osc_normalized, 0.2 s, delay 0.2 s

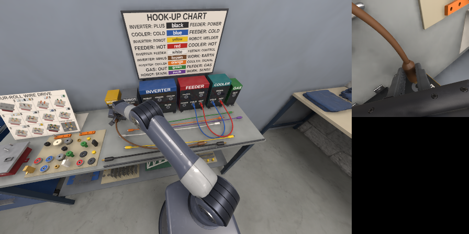R 635 492 67, 34 44 -83, -3 89 46, 23. Base. Head -8 48. Camera 20 144 718, 66 -9 -74, -14 -99 0

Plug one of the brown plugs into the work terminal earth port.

[0.050, 0.001, 0.009, 0.000, 0.000, 0.000, 0.99, 0.000, 0.000, 0.000, 0.000, 0.000]
